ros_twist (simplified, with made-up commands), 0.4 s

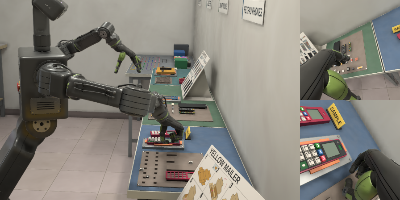R 507 -153 918, -2 0 -100, 97 25 -2, 4, tips 18 33 106, 18 61 108, 6 43 74, -10 40 66, -21 39 60. L 447 304 1144, 0 0 -100, -100 0 0, 96, tips 15 12 123, 21 -106 124, 4 -106 125, -13 -107 122, -28 -104 102. Base. Camera -83 -1639 1505, 31 92 -24, 95 -31 3

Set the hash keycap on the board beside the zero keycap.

right_twist: {linear: {x: 0.047, y: -0.164, z: 0.000}, angular: {x: 0.00, y: 0.00, z: 0.94}}
right_gripper: {position: 0.005}
right_thumb: {thumb_x: 0.000, thumb_y: 0.000, thumb_z: 0.000}
right_index: {index_x: 0.000, index_y: 0.000, index_z: 0.000}
right_middle: {middle_x: 0.000, middle_y: 0.000, middle_z: 0.000}
right_ring: {ring_x: 0.000, ring_y: 0.000, ring_z: 0.000}
right_little: {little_x: 0.000, little_y: 0.000, little_z: 0.000}
left_twist: {linear: {x: 0.000, y: 0.000, z: 0.000}, angular: {x: 0.00, y: 0.00, z: 0.00}}
left_gripper: {position: 0.096}
left_thumb: {thumb_x: 0.000, thumb_y: 0.000, thumb_z: 0.000}
left_index: {index_x: 0.000, index_y: 0.000, index_z: 0.000}
left_middle: {middle_x: 0.000, middle_y: 0.000, middle_z: 0.000}
left_ring: {ring_x: 0.000, ring_y: 0.000, ring_z: 0.000}
left_little: {little_x: 0.000, little_y: 0.000, little_z: 0.000}
cmd_vel: {linear: {x: 0.000, y: 0.000}, angular: {z: 0.000}}
